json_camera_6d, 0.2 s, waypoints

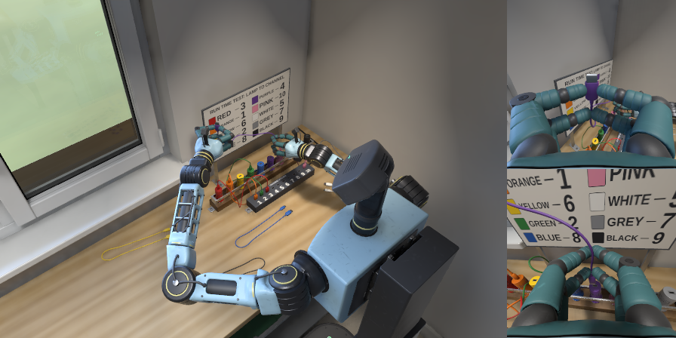R 85 -107 1676, -73 -28 63, 67 -48 56, 0, tips 18 -4 132, 19 7 132, -19 8 131, -19 -8 131. L -111 -129 1362, 26 -68 69, 97 17 -19, 10, tips 19 13 108, 19 -13 108, -19 -7 108, -19 7 109. Base. Camera 1294, -2 -71 -70
{"right": {"position": [0.085, -0.107, 1.676], "rotation": [-0.148, -0.831, -0.535, 0.671, -0.482, 0.563], "gripper": 0.000, "thumb": [0.018, -0.004, 0.132], "index": [0.019, 0.007, 0.132], "middle": [-0.019, 0.008, 0.131], "ring": [-0.019, -0.008, 0.131]}, "left": {"position": [-0.111, -0.129, 1.362], "rotation": [-0.015, -0.712, -0.702, 0.967, 0.169, -0.193], "gripper": 0.010, "thumb": [0.019, 0.013, 0.108], "index": [0.019, -0.013, 0.108], "middle": [-0.019, -0.007, 0.108], "ring": [-0.019, 0.007, 0.109]}, "base": [0.000, 0.000, 0.000]}

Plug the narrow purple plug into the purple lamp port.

{"right": {"position": [0.073, -0.104, 1.700], "rotation": [-0.146, -0.832, -0.535, 0.676, -0.479, 0.560], "gripper": 0.000, "thumb": [0.018, 0.009, 0.126], "index": [0.019, -0.013, 0.122], "middle": [-0.019, -0.010, 0.122], "ring": [-0.019, 0.010, 0.122]}, "left": {"position": [-0.112, -0.129, 1.362], "rotation": [-0.015, -0.712, -0.702, 0.966, 0.170, -0.193], "gripper": 0.000, "thumb": [0.019, 0.012, 0.108], "index": [0.019, -0.011, 0.107], "middle": [-0.019, -0.004, 0.106], "ring": [-0.019, 0.003, 0.106]}, "base": [0.000, 0.000, 0.000]}
